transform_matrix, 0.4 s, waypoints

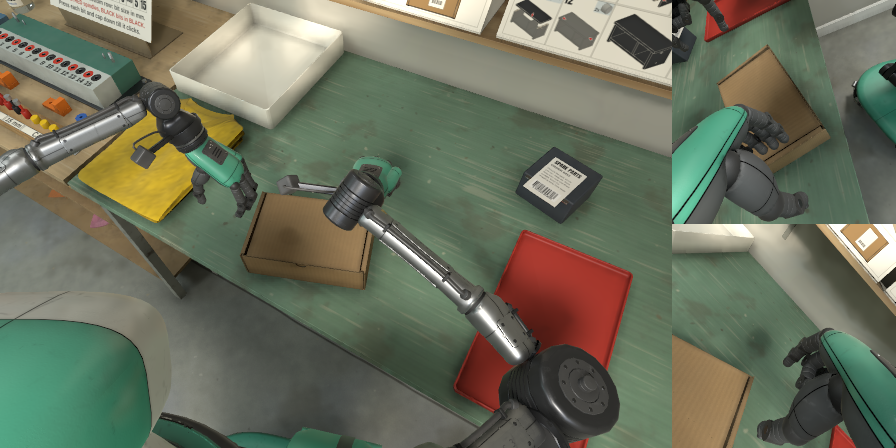R 554 -151 187, 16 -3 -99, 99 -6 16, 46, tips 15 4 125, 15 88 126, 6 44 74, -10 40 66, -21 39 60. L 516 123 158, -11 22 -97, 2 98 22, 60, tips 15 -9 124, 21 -84 126, 3 -85 126, -12 -85 121, -27 -87 109. Base. Camera 74 -237 838, 53 17 -83, 21 -98 -6
right matrix: 0.064 0.985 0.160 0.554 0.998 -0.060 -0.032 -0.151 -0.022 0.162 -0.987 0.187; gripper: 0.046; thumb: 0.015 0.004 0.125; index: 0.015 0.088 0.126; middle: 0.006 0.044 0.074; ring: -0.010 0.040 0.066; little: -0.021 0.039 0.060
left matrix: -0.993 0.024 -0.115 0.516 -0.002 0.975 0.222 0.123 0.117 0.220 -0.968 0.158; gripper: 0.060; thumb: 0.015 -0.009 0.124; index: 0.021 -0.084 0.126; middle: 0.003 -0.085 0.126; ring: -0.012 -0.085 0.121; little: -0.027 -0.087 0.109
base: 0.000 0.000 0.000

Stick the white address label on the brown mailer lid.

right matrix: 0.188 0.888 0.419 0.622 0.982 -0.159 -0.103 -0.198 -0.024 0.431 -0.902 0.196; gripper: 0.024; thumb: 0.015 0.018 0.125; index: 0.015 0.071 0.126; middle: 0.006 0.043 0.075
left matrix: -0.993 0.024 -0.115 0.516 -0.002 0.975 0.221 0.124 0.118 0.220 -0.968 0.158; thumb: 0.015 -0.010 0.124; middle: 0.004 -0.085 0.126; little: -0.027 -0.086 0.109
